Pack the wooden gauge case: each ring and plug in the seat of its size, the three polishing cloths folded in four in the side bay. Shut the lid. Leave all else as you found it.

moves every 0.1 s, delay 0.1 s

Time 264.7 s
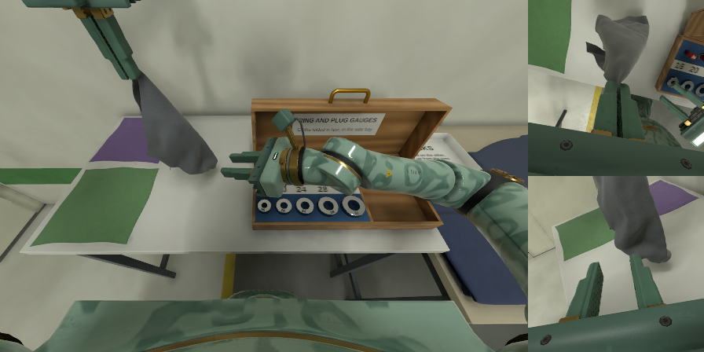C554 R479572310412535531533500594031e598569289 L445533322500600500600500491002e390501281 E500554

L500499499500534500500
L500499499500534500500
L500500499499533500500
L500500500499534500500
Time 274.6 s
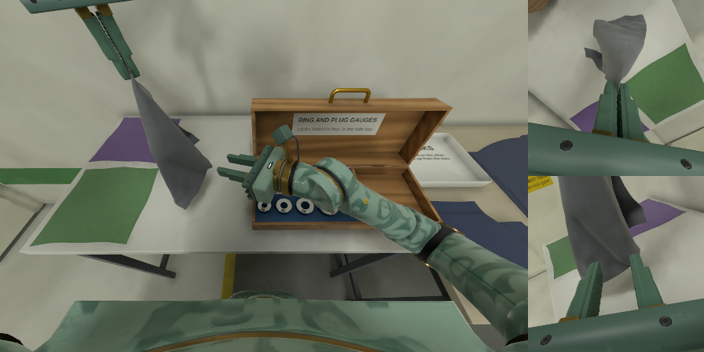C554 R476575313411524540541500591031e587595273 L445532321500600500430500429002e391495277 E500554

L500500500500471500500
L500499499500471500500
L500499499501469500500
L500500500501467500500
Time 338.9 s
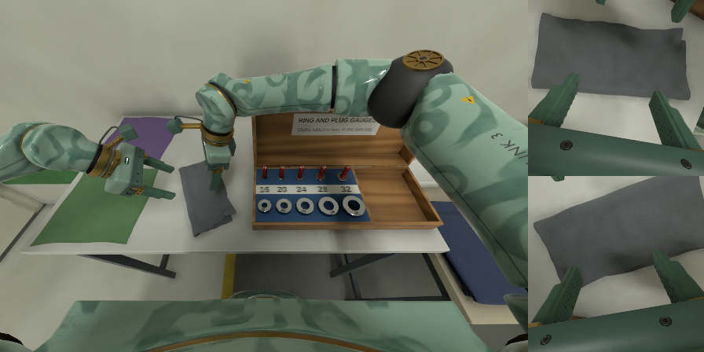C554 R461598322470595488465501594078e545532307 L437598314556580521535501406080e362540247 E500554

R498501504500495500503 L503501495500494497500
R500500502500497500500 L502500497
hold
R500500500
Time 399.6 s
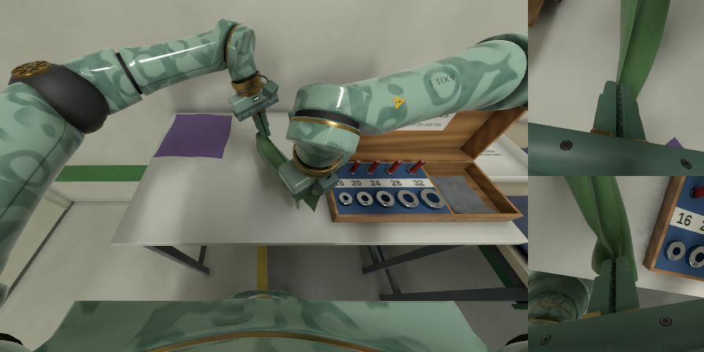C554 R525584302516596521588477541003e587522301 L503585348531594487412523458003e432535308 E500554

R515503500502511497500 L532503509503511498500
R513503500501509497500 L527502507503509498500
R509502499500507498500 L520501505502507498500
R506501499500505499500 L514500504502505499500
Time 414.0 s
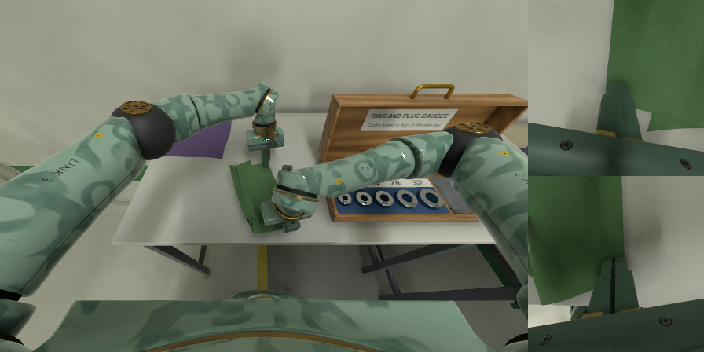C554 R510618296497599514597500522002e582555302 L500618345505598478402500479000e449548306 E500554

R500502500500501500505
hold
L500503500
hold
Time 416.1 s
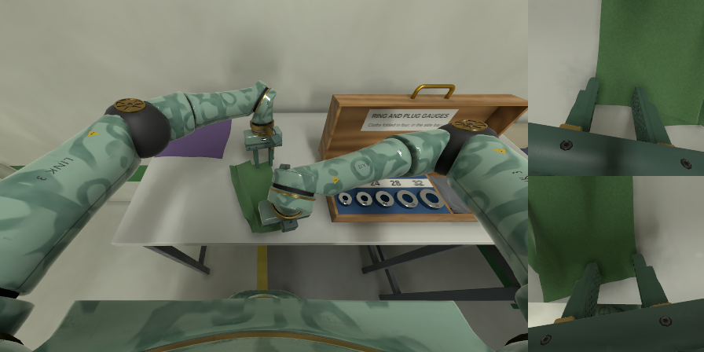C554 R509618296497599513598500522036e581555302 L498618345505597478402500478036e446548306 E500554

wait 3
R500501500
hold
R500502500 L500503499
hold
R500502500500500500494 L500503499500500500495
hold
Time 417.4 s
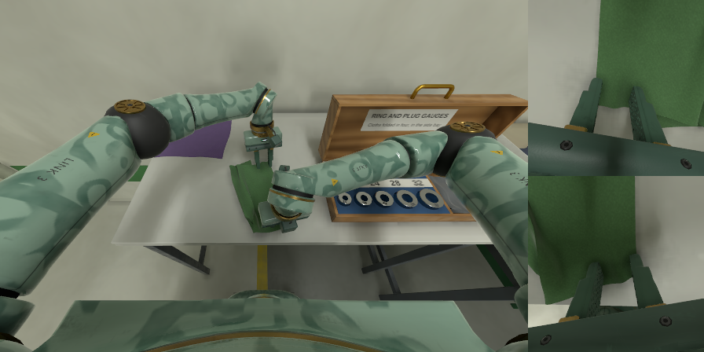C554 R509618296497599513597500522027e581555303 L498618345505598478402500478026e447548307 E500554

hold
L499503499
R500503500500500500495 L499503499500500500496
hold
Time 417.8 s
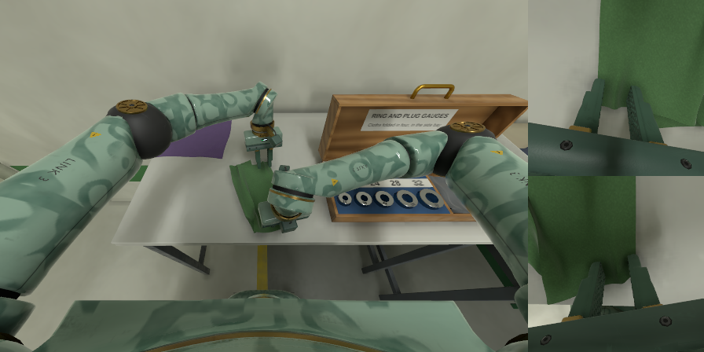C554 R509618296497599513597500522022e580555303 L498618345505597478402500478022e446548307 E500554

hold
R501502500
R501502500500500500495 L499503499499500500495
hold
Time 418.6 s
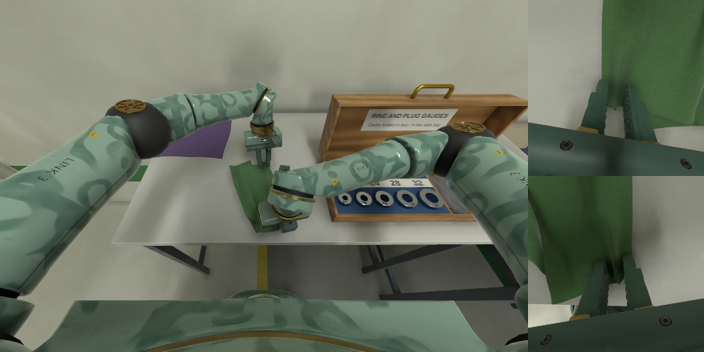C554 R509618296497599514597500522013e581555303 L498618345505598478402500478013e446548307 E500554

R500503500
hold
R500502500500500499496 L499503499499500501497
L499503499499500501505
L499503500500500500509
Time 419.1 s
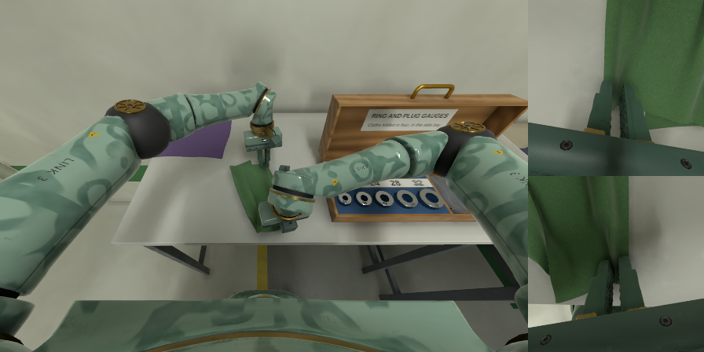C554 R509618296498599514597499523009e580555303 L498618345505597478402500478009e447548307 E500554

R501503500
R501503500500501500497 L500503499500500500497
hold
R500503500500500500504
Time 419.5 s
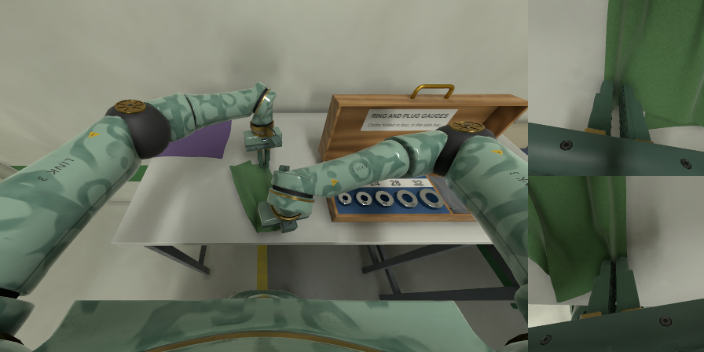C554 R509618296498599514598499522004e580555303 L498618345505597478402500478004e446548307 E500554

L499503499499500501503
R500502500500500500497 L499503499499500501497
hold
L499503500500500500500
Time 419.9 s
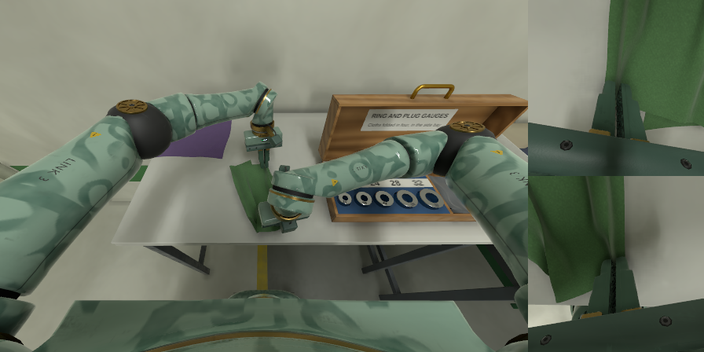C554 R509618296497599514598499522003e580555303 L498618345505597478402500478003e447548307 E500554

R500503499
hold
R500503500499500500504 L500504499500500500504
hold
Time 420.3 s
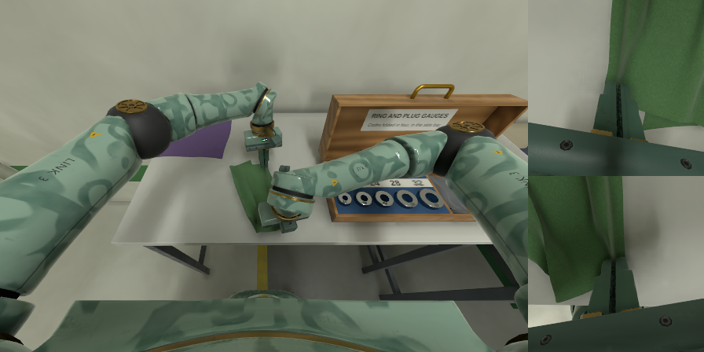C554 R509618296497599514598500522003e580555303 L498618345505597478402500478003e447548307 E500554

R500502500 L499503500
hold
hold
R499498500 L498499499
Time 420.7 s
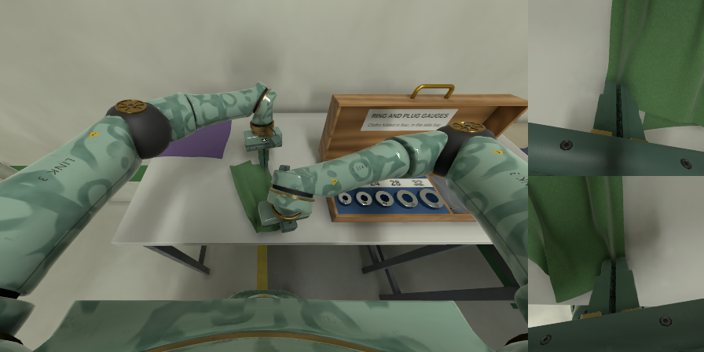C554 R509618296497599513598500522003e580555303 L498618345505597478402500478003e446548307 E500554

R497494500 L496494498
R494487499 L494487498
R493482498 L493482498
R494479498 L494479498
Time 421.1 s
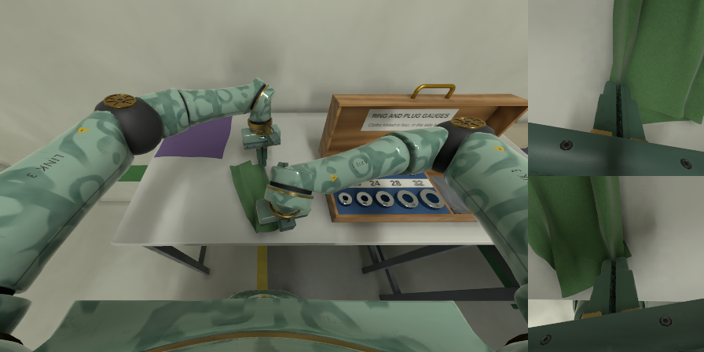C554 R507614295497599513598500522003e579553304 L496613344505597478402500478003e442545307 E500554

R494478500 L494478499
R495478500500499499500 L495477500
R496478500 L495477500500500499500
R497478501 L496478500
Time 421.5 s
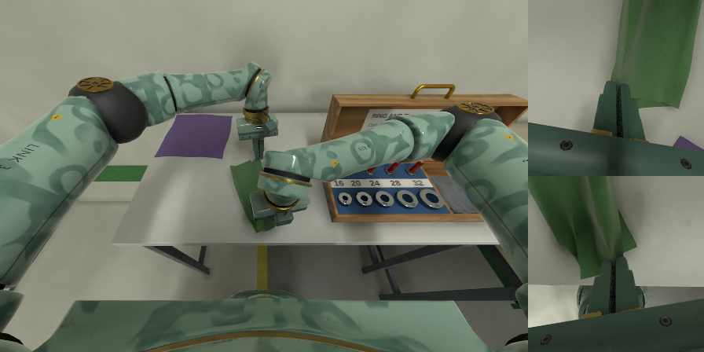C554 R505604295498599513597499523003e576547305 L494604344505597478402501478003e438539308 E500554

R497477501500500499500 L497477501500499499500
R497477502 L498478501
R498478502501499499500 L497477501
R499478502 L497478502500500499500
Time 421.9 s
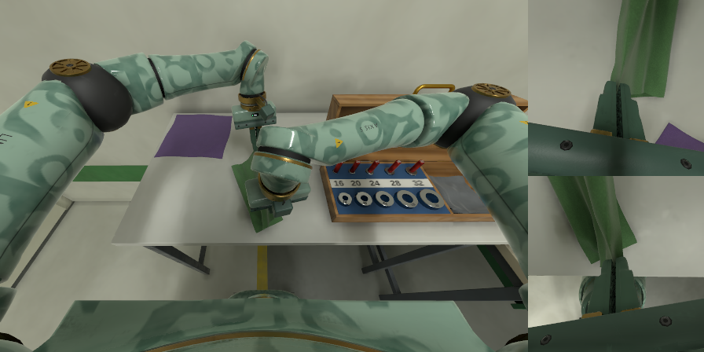C554 R504594296499599514597498523003e574540306 L492594345506597479403502478003e436533308 E500554

R499478501500500499500 L498477502
R499477502500500499500 L498477502500499499500
R500477502500500498500 L499477501
R501477501 L501477501500500499500
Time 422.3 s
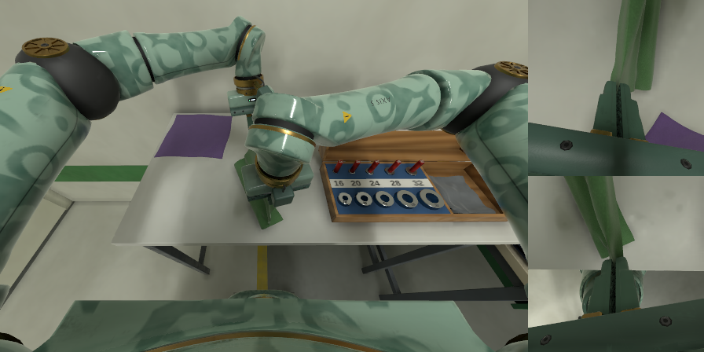C554 R504585297500599514597496523003e573533307 L491584346508597479403503477003e435528307 E500554

R502477501500499499500 L503477501500500499500
R503478502501499499500 L504478501500500499500
R504478502501500498500 L504478501500500498500
R505478501 L505478501501500498500
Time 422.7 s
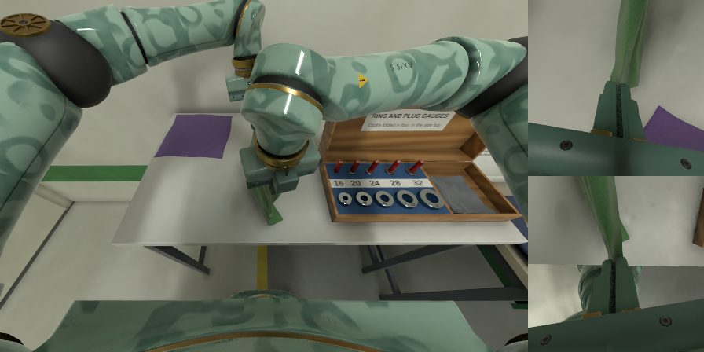C554 R505575298502599515597494524003e574526306 L493575346510597479403505477003e437523307 E500554

R506478501500500498500 L506478501
R507478501500500498500 L507477501500500499500
R507478502501500498500 L507478501500500498500
R507479502501500498500 L507479502501500498500
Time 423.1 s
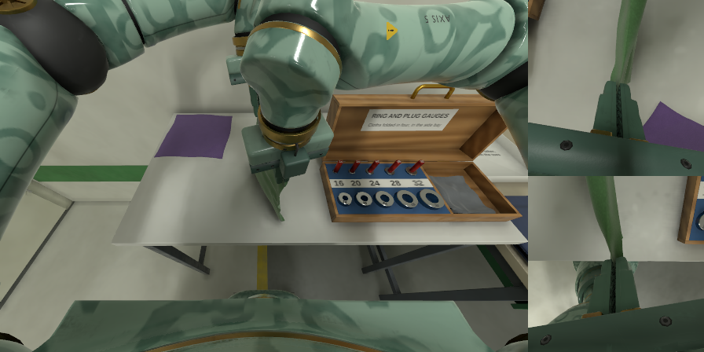C554 R507566298504599515597492524003e575518304 L496565347512597479403508477003e440518306 E500554

R508480502500500497500 L508480502501500498500
R512480502500500497500 L511480502501500497500
R514482503501500497500 L514482503501500497500
R516486504501500497500 L517485503501499497500
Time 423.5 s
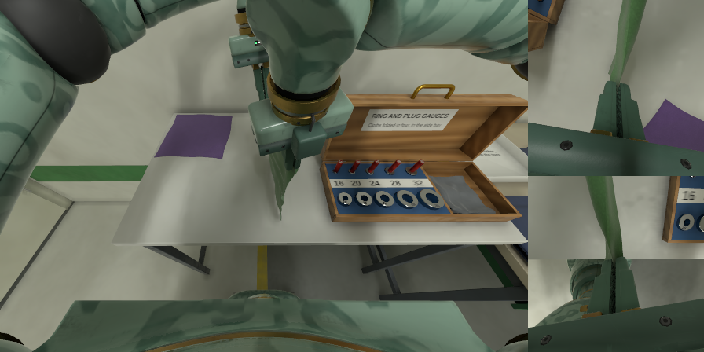C554 R512558299508598516596488524003e579512301 L500557348516597480403511477003e445514304 E500554

R517489504501500496500 L518489504501500497500
R517492504 L516493504501500497500
R514494503501500497500 L514495503501500497500
R510496502 L511496502
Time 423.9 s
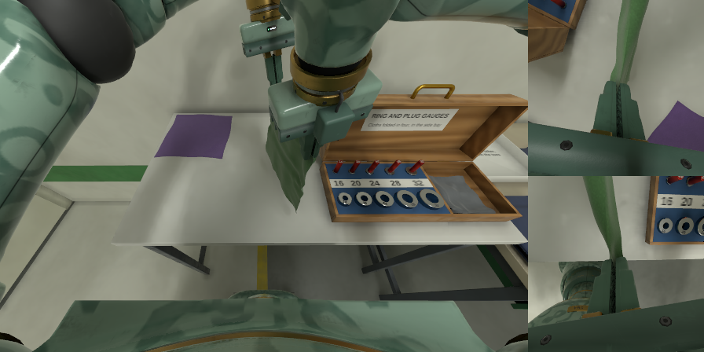C554 R519554301512598517596484524003e583508298 L507554350520596481404516477003e453514303 E500554

R507497501501500498500 L507497501
L504498500500500499500
hold
hold
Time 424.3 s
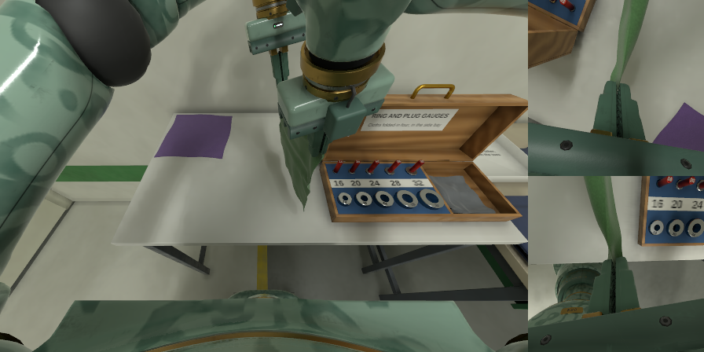C554 R521553302514597518596482524003e585507297 L509553350521596482404517477003e456514302 E500554

hold
hold
hold
hold
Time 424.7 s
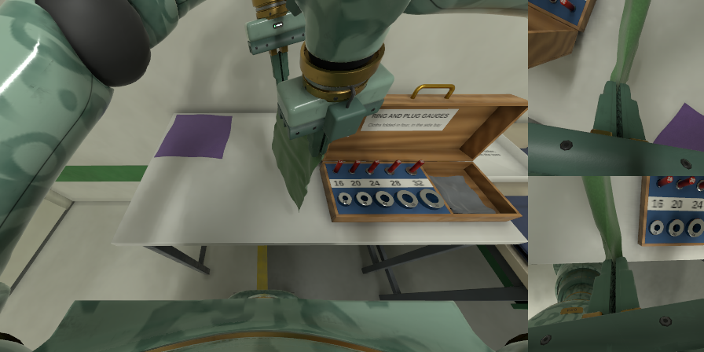C554 R521553302514597518596482524003e585507297 L509553350521596481404517477003e456514302 E500554

hold
hold
hold
hold
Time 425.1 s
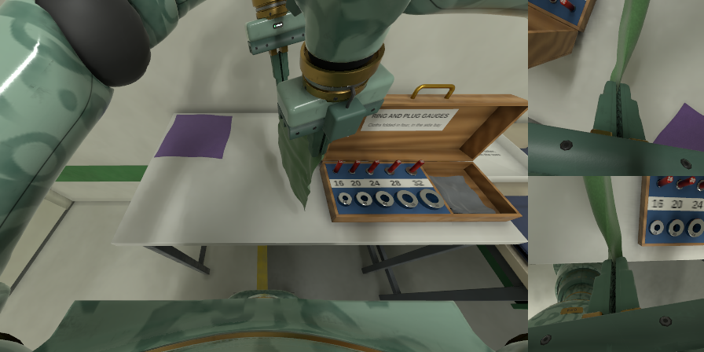C554 R521553302514597518596482524003e585507297 L509553350521596481404517477003e456514302 E500554

hold
hold
hold
hold
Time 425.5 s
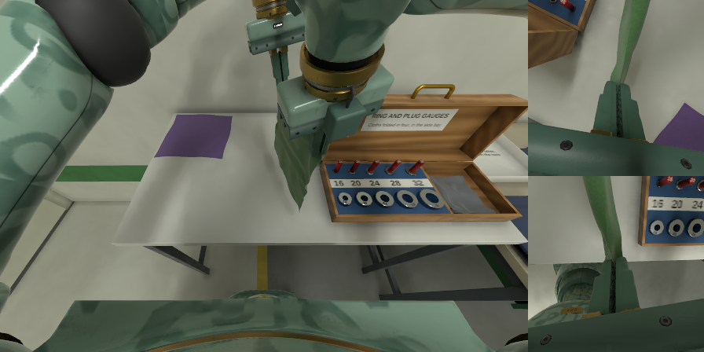C554 R521553302514597518596482524003e585507297 L509553350521596481404517477003e456514302 E500554

hold
hold
hold
hold
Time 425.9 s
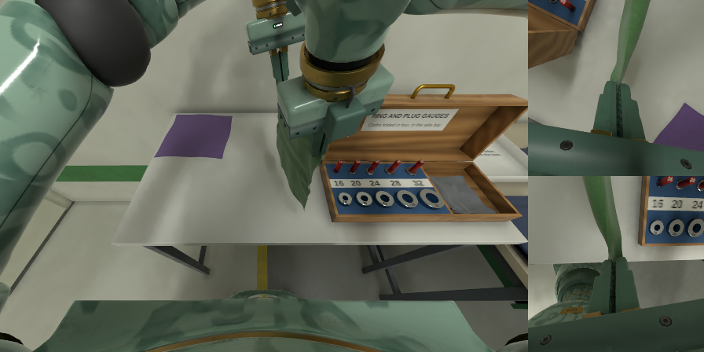C554 R521553302514597518596482524003e585507297 L509553350521596481404517477003e456514302 E500554

hold
hold
hold
hold
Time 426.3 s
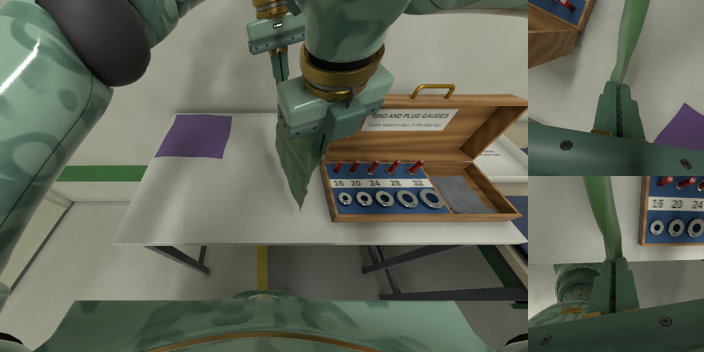C554 R521553302514597518596482524003e585507297 L509553350521596481404517477003e456514302 E500554

hold
hold
hold
hold
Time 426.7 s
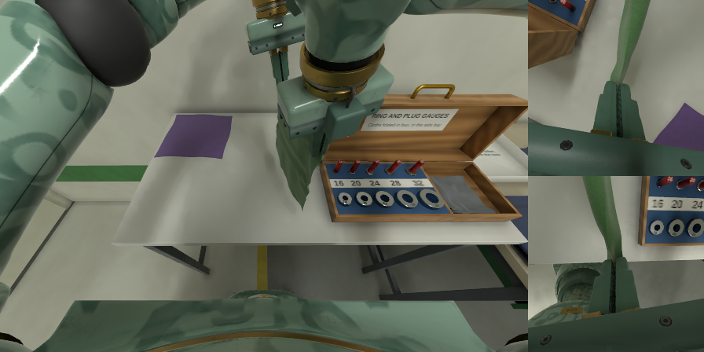C554 R521553302514597518596482524003e585507297 L509553350521596481404517477003e456514302 E500554

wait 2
R501502500499501500500 L501502500
R502506500 L501506500
R502510500 L502510500
R502513500 L502512500
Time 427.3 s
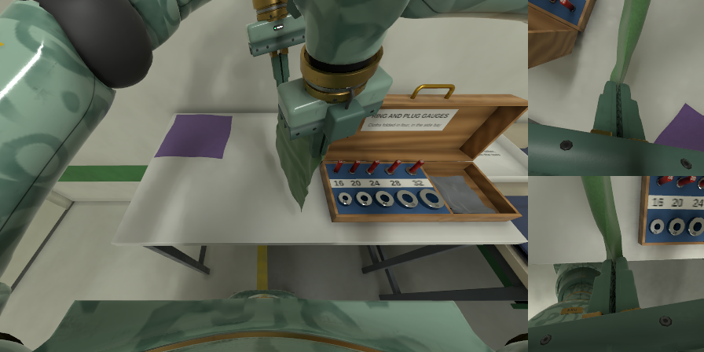C554 R521555302514598516596482523003e585509298 L509555350521596481404517477003e456516303 E500554

R501514500e502512504 L501513499501499500500
R499514499e501513505 L499514499
R495513498500500501500 L494513499
R491511497 L491511498
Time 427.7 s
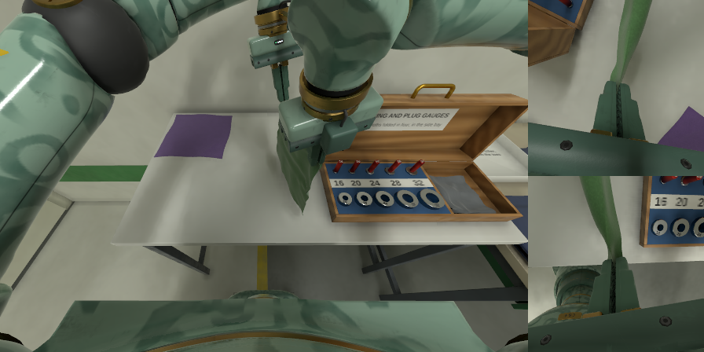C554 R521561302514598517596483523003e585513300 L509560350521596482404517476003e452518304 E500554

R488509496500499501500 L488509496500500501500
R487509496 L487509496
R488509496500500502500 L487509496499500501500
R488509496 L488509496499500501500
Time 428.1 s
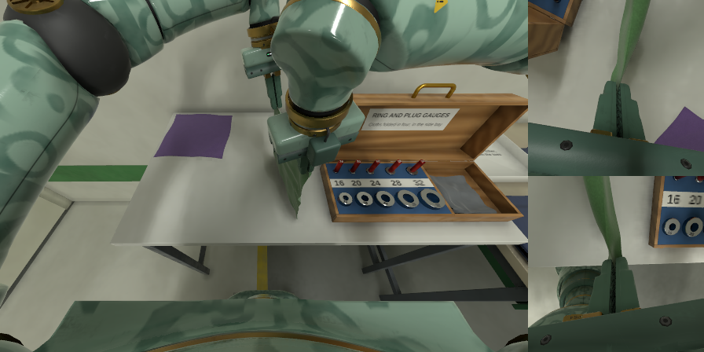C554 R516565300512598517596484524003e581516302 L505565349520596482404516476003e444520306 E500554

R488509496500500502500 L488509496499501502500
R488509497 L488509497
R488510497499500502500 L488509497500500502500
R488510496 L488510497
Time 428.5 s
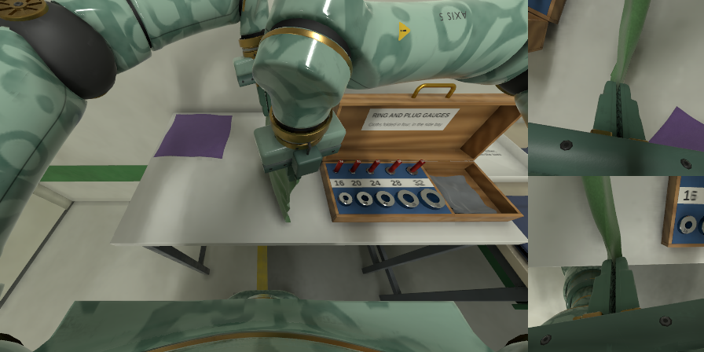C554 R511569299510598516596486523003e576519304 L499569348518597481404514477003e439521306 E500554

R489510496500500502500 L488510496499500502500
R489510496500500502500 L488510496
R489510497500500502500 L489510497499500502500
R489511497 L489510497
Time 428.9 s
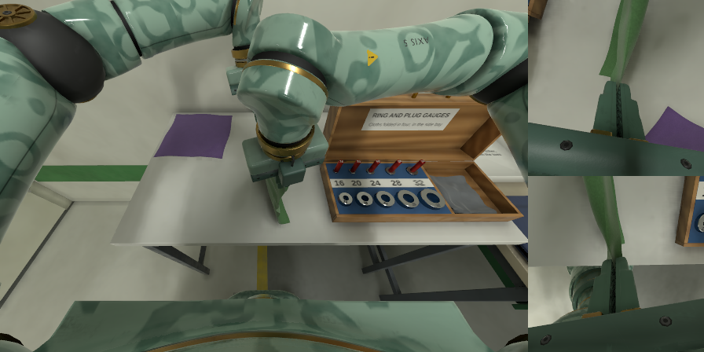C554 R506574298507598516597489523003e572523306 L494573347516597481403511476003e434523307 E500554

R489511497500500502500 L489510496500500502500
R489510496 L489510496
R489510496499500502500 L490510497500500502500
R489510497499500502500 L489510497499500502500
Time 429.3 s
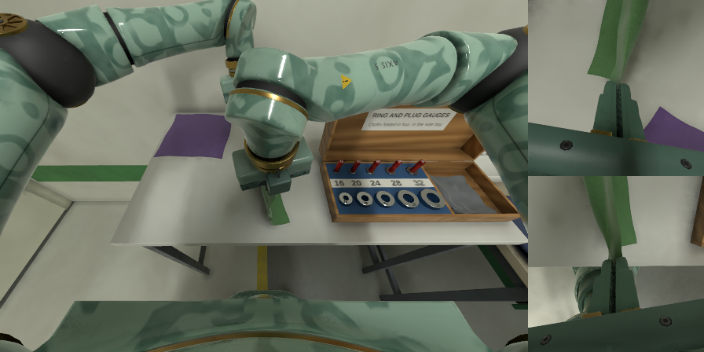C554 R502579297505599515597491524003e568527307 L490578345513597481403509476003e430525306 E500554

R489511497 L489511497e491509500
R489511496500500502500 L489511497500500501500
R489510496500500502500 L488511496500500502500
R489510497500500502500 L489510496
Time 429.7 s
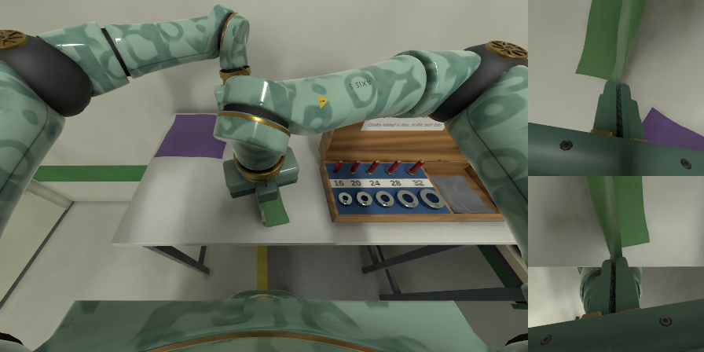C554 R497584296503599514597494524003e564532308 L485583345511597480403506476003e426528306 E500554

R489511497500500502500 L489510497499500502500
R489511496499500502500 L489511497499500502500
R489510496500500502500 L489510497
R489510496500500502500 L489510497500500502500
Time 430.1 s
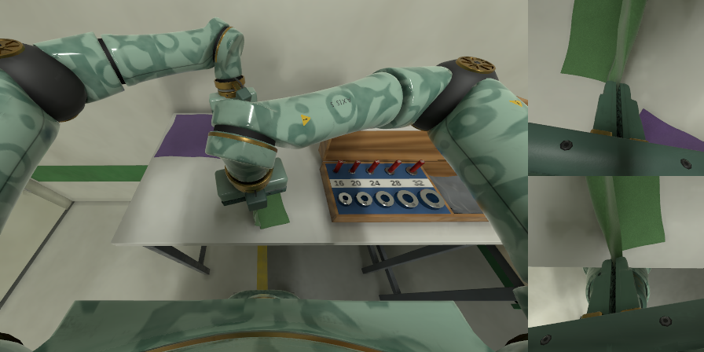C554 R492589295501599514597496524003e560536308 L480588343509597479403503476003e422530306 E500554

R489510497500500502500 L490510496
R490509497 L490510497499500502500
R492508497499500501500e494512500 L491508497
R493507498499500502500 L493506497500500501500
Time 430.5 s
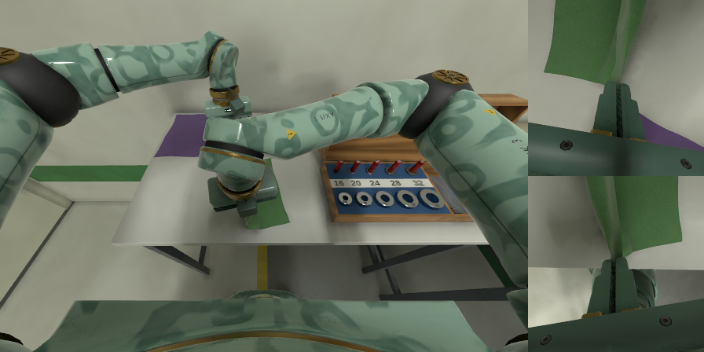C554 R488593293499599514597498524003e557540308 L476593342506597478403501476003e419532306 E500554

R495505498 L495505498
R496503498 L496503499500500501500
hold
hold
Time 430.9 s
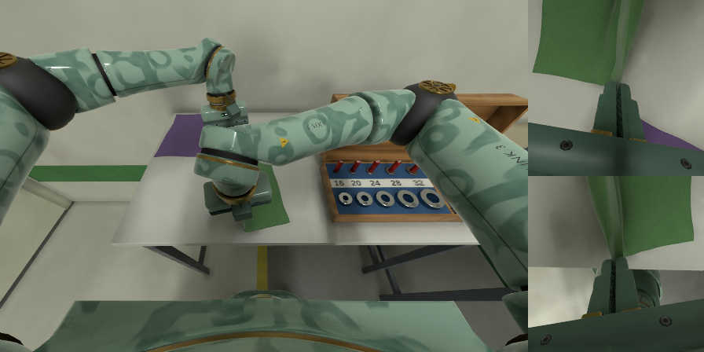C554 R486595293497599513597500523003e556542308 L474594342505597478403500476003e418532305 E500554

L500500500
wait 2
L500499499
R501501500 L502499499
R504501501501499500500 L505500500
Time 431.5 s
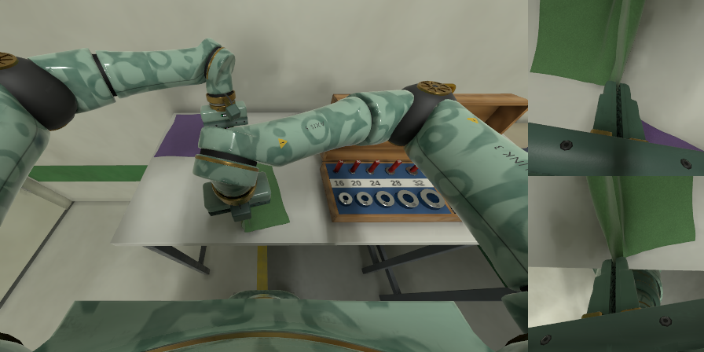C554 R486595293497599513597500523003e556542308 L474594342505597478403500476003e418532305 E500554

R507502501 L508501501
R510503502 L510502502
R513503503 L512503502
R514503503 L514504502
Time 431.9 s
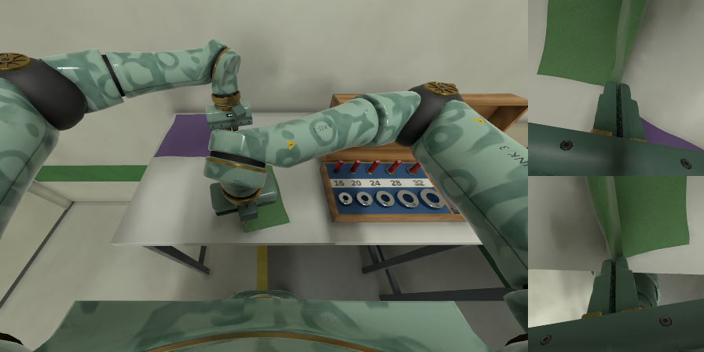C554 R490596294497599514597500524003e560542308 L478595342505597478403500476003e422533306 E500554

R514504502 L514505503
R513505502 L514505503
R513506502 L513506502
R513507503 L513506502
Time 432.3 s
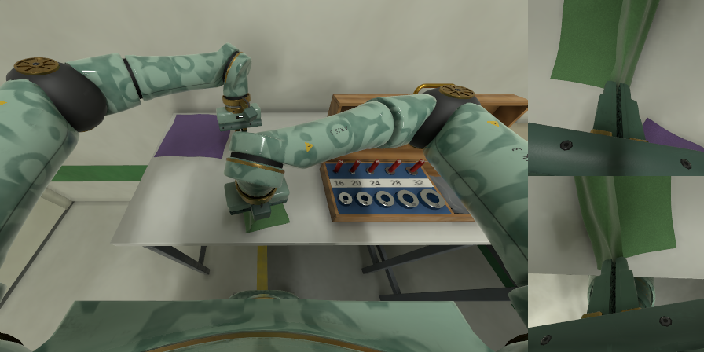C554 R495599295497599514597500524003e567543307 L484598344505597478403500476003e429535307 E500554

R512508502 L513507502
R511508502 L512508502
R511509502 L511509502500500499500
R511510502 L510510502
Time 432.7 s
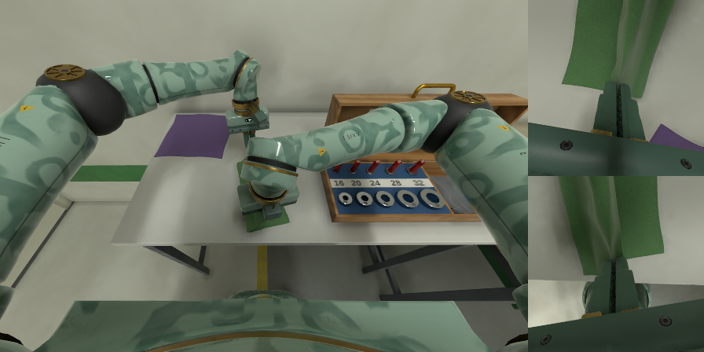C554 R500602297497599514597500524003e572545306 L489602345505597478403500476003e434537308 E500554

R510510502 L510510502
R509510502 L510510502
R509511502 L509511502
R508511501 L508511502
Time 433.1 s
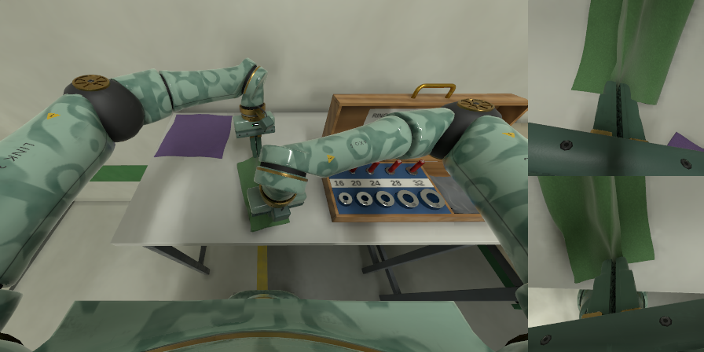C554 R505607298497599514597500524003e576548305 L493606346506597478403500476003e440540308 E500554

R507512501 L507512501
R507512501 L506512501
R506511501 L506511501
R505509500 L505509500501500500500
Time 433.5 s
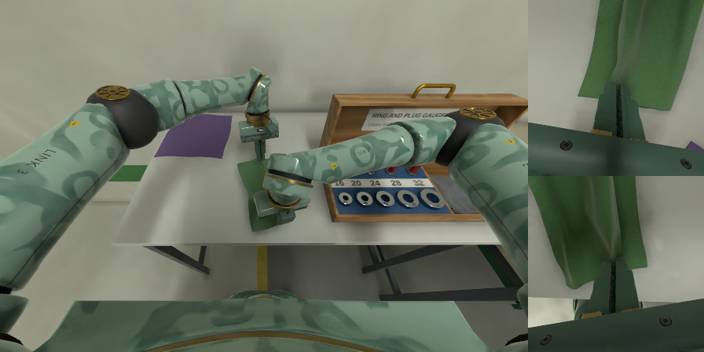C554 R507612298497599513597500524003e580551304 L496611347506597478403500476003e444544307 E500554

R503507500 L504507500
R502505500 L502505500
R501503500 L501503500
R501501500
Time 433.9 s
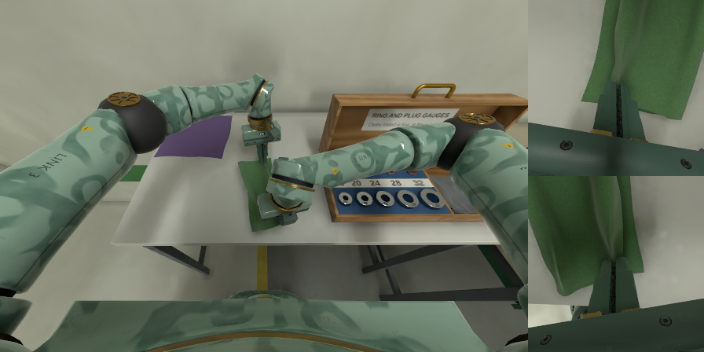C554 R509615299497599514597500524003e581552303 L497614347506597478403501476003e446545307 E500554

hold
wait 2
R500501499 L500501500
R501502499499501500500 L500503501
R501504499 L501504500500501501500
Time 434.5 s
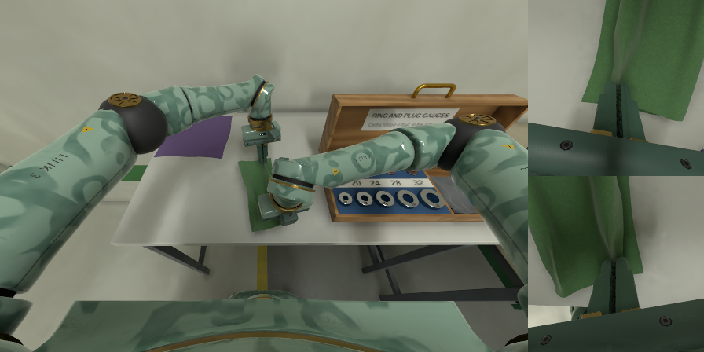C554 R509615299497599513597500524003e581552303 L497615347506597478403501476003e446546307 E500554

R500504499 L501504499
R500504499 L501504499
L500502500
R500501500 L500501500
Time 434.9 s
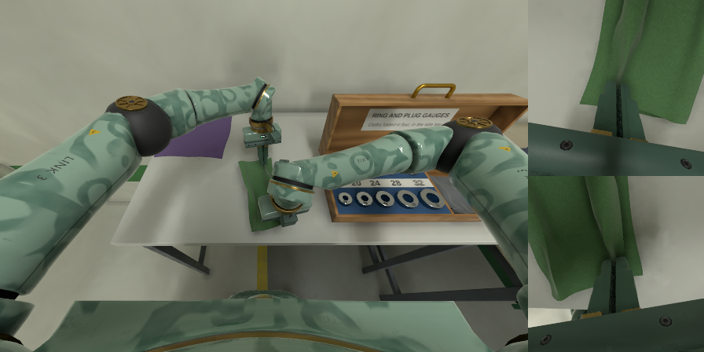C554 R509617298497599513597500524003e581553303 L497617347505597478403500477003e448547306 E500554

hold
hold
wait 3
R500500499500500500490 L500500500500500500490
R500501499
